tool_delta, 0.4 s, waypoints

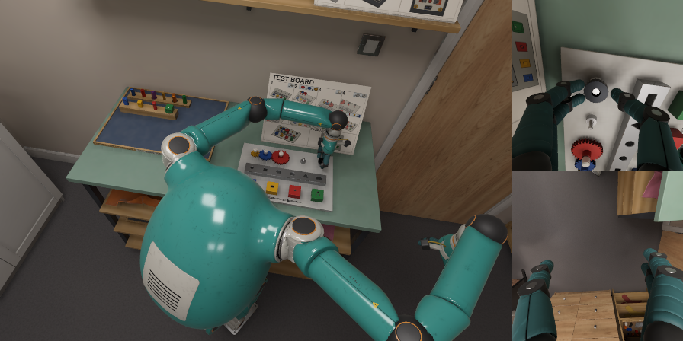R 531 811 288, 0 100 0, 17 0 98, 126, tips 0 -75 146, 12 74 147, -12 74 147. L 331 977 794, 0 100 1, -8 1 -100, 37, tips 0 28 145, 12 -27 147, -12 -26 147. Base. Camera 1824, 4 80 60, 100 -5 0

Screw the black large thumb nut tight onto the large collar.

R500500500i500500500m500500500 L502500500499500399500t500501500i500500500m500500500 B500500500
